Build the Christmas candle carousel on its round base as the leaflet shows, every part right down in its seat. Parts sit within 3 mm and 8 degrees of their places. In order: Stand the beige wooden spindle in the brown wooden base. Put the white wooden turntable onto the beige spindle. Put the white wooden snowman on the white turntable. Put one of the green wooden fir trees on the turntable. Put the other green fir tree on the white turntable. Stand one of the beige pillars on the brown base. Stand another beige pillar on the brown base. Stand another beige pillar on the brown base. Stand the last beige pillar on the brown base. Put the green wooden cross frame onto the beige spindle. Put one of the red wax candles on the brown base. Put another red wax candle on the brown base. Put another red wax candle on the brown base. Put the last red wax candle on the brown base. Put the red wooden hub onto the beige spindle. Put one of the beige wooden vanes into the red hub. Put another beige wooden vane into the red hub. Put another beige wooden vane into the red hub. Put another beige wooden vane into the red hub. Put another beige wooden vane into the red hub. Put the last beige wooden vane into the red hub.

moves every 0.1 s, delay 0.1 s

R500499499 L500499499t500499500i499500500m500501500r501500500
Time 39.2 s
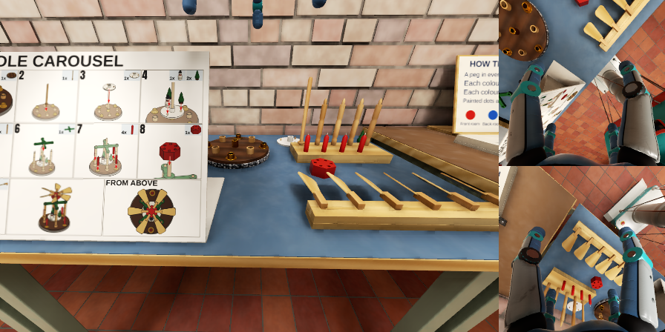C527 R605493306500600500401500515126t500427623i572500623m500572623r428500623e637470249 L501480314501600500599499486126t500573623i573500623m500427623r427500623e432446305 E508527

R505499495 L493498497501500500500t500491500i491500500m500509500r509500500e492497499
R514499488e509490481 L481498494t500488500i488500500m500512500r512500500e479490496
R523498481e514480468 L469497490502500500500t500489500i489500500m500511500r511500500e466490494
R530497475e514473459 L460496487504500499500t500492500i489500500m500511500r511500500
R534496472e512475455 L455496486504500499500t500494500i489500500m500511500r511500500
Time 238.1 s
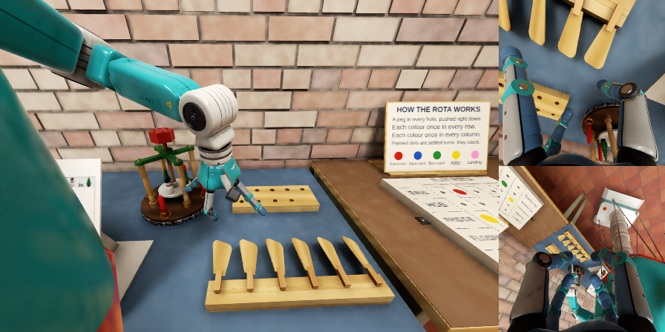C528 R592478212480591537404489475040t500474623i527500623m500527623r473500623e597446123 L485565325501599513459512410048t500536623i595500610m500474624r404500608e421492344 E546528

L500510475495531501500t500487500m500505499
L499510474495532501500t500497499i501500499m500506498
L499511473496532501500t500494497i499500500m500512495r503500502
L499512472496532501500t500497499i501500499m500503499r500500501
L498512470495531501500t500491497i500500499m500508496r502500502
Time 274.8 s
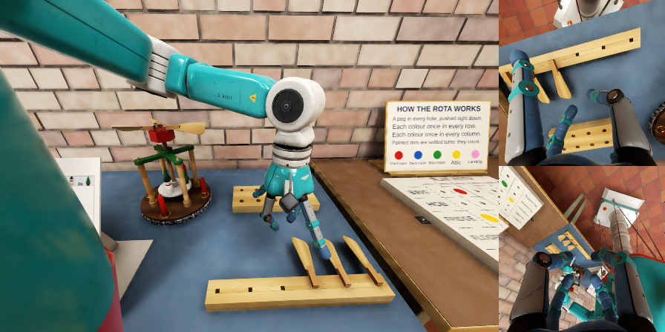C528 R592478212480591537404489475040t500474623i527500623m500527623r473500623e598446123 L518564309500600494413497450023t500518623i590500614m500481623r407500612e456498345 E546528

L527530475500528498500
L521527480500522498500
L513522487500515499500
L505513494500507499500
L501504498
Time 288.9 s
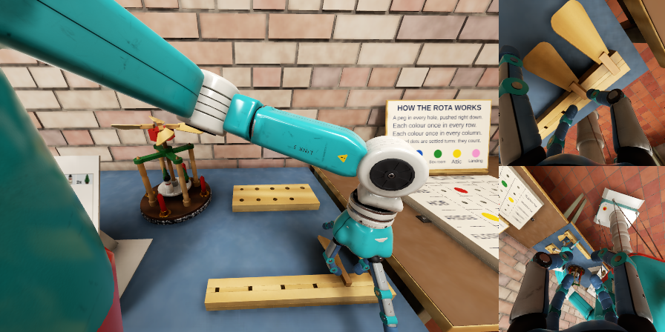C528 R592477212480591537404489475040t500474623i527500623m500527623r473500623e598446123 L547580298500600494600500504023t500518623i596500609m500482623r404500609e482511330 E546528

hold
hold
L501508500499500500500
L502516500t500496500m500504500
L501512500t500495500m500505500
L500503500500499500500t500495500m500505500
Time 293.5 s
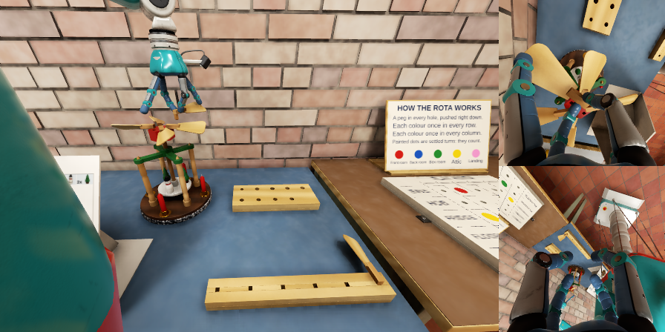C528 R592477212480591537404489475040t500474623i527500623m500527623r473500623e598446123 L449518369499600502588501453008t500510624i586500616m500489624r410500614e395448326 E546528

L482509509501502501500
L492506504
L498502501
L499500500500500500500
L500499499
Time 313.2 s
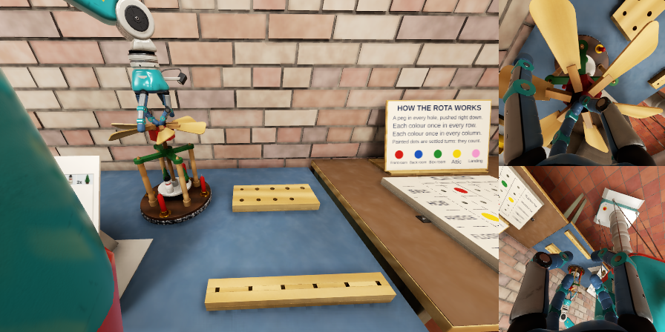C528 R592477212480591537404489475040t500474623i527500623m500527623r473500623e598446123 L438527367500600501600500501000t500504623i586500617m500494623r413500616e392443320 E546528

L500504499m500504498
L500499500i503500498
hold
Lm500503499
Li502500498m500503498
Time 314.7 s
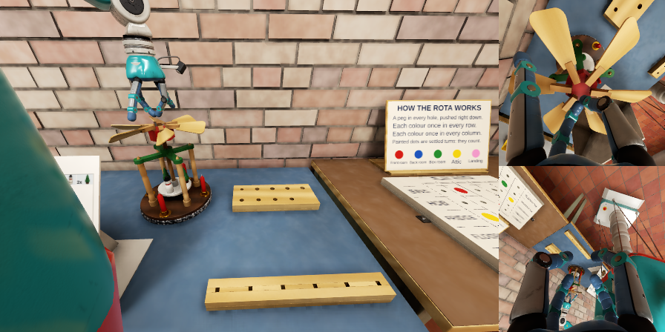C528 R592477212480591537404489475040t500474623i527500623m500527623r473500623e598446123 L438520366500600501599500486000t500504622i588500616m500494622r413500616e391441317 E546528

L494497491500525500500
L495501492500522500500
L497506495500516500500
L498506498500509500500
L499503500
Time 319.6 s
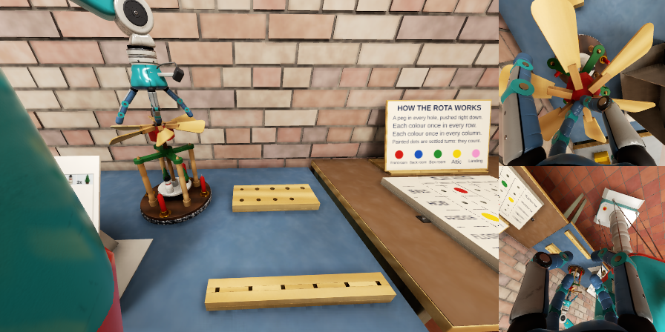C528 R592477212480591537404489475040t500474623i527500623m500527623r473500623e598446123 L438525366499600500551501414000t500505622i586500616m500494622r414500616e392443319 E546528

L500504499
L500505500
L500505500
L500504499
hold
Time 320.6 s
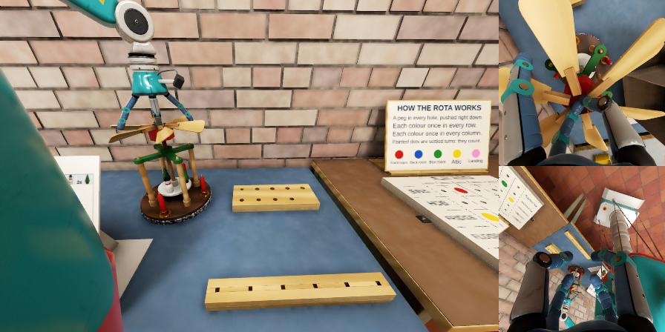C528 R592477212480591537404489475040t500474623i527500623m500527623r473500623e598446123 L438528366499600501551501414000t500504622i586500616m500494622r414500616e392443320 E546528

Lt500498499
Lm500502499
hold
L500500499
L500501499
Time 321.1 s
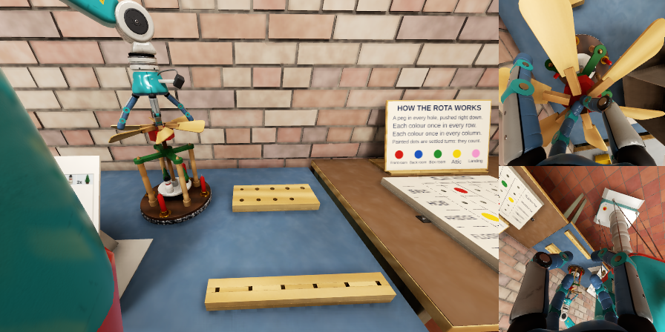C528 R592477212480591537404489475040t500474623i527500623m500527623r473500623e598446123 L438528366499600501551501414000t500505622i586500616m500494622r414500616e392443320 E546528

Lt500499499
hold
hold
L500501500
L501501500m500501499
Lt500502501i510500492m500498502r490500492
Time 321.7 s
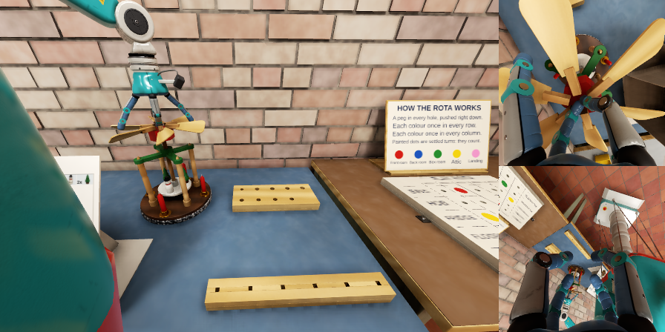C528 R592477212480591537404489475040t500474623i527500623m500527623r473500623e598446123 L438528366499600501551501414000t500505622i586500616m500495622r414500616e392444320 E546528

hold
hold
L499490499t500504501m500495501r496500497
L500480499t500498497i501500500m500504496r500500501
L504478497t500490492i498500502m500515488r503500503
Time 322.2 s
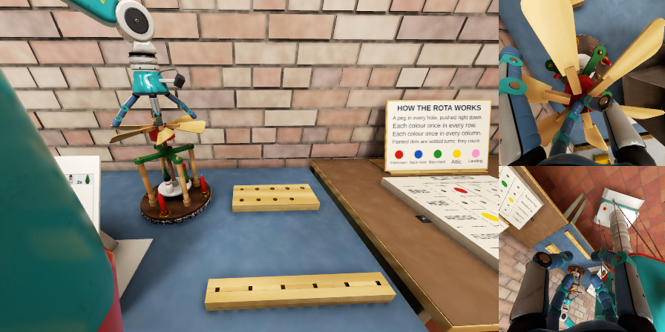C528 R592477212480591537404489475040t500474623i527500623m500527623r473500623e598446123 L438527366499600501551501414000t500507623i595500609m500493623r404500609e392443320 E546528

L509482493t500487491i497500503m500519486r505500504
L520486486t500495496i498500502m500510493r501500501
L530488479t500507501i501500499m500494501r497500497
L537489474t500516503i502500498m500483504r497500497
L539489472t500515503m500482504r497500497
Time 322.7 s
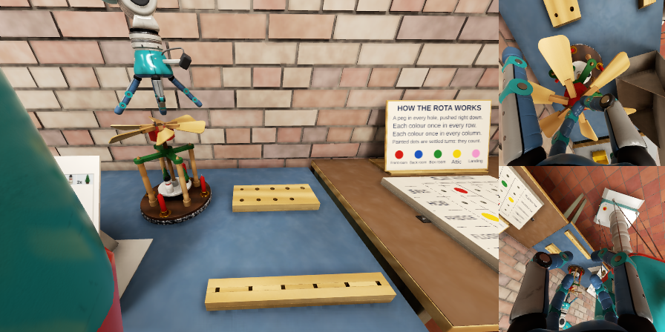C528 R592477212480591537404489475040t500474623i527500623m500527623r473500623e598446123 L447518360499600501551501414000t500506620i595500610m500496619r408500612e392442319 E546528

L540490472t500510502m500487503r497500497
L541490473i502500498m500495501r494500494
L541489473t500499500i502500498
L539489473t500499500i502500498m500501500
L534491475i502500498r497500497
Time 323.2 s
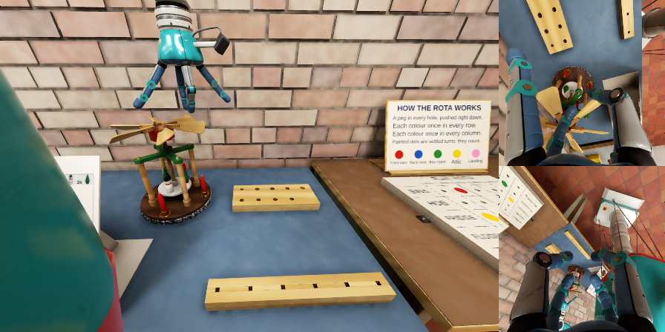C528 R592477212480591537404489475040t500474623i527500623m500527623r473500623e598446123 L469513345499600501551501414027t500521623i592500612m500480623r407500612e399452331 E546528

L526493479t500499500i502500498r497500497
L514495487
L505497495
Lt500499500m500501500
Li504500497
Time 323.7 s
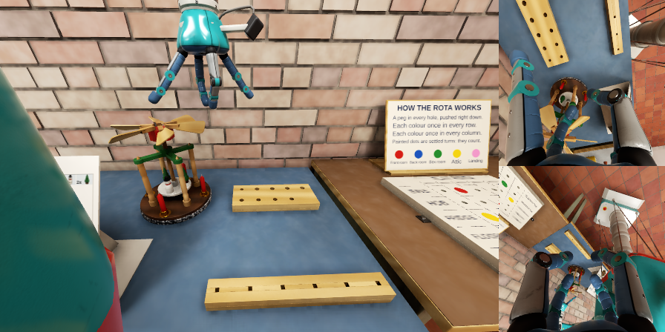C528 R592477212480591537404489475040t500474623i527500623m500527623r473500623e598446123 L481510336500600501551501414025t500519623i590500614m500481623r407500612e409460340 E546528

hold
hold
Li503500497
Li503500497
Li503500497
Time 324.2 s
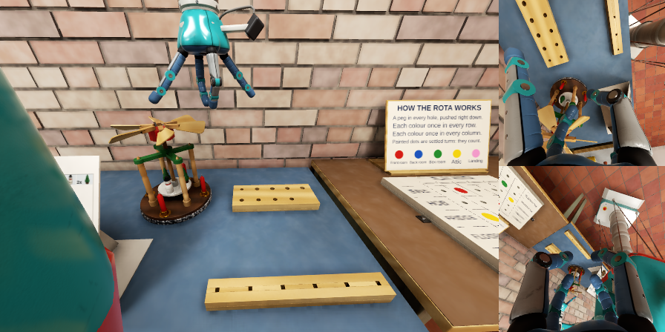C528 R592477212480591537404489475040t500474623i527500623m500527623r473500623e598446123 L481510336500600501551501414023t500518623i593500611m500481623r407500612e409460340 E546528

hold
hold
hold
hold
hold
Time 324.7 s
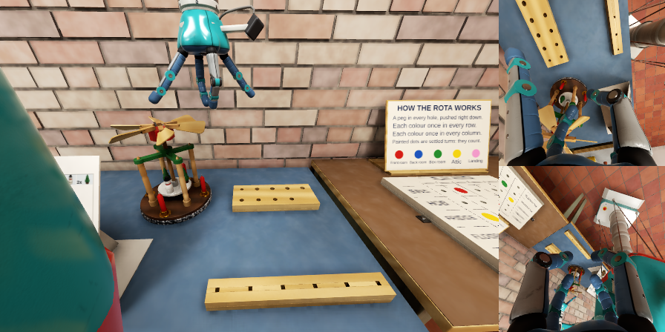C528 R592477212480591537404489475040t500474623i527500623m500527623r473500623e598446123 L481510336500600501551501414023t500518623i593500611m500482623r407500612e409460340 E546528

done
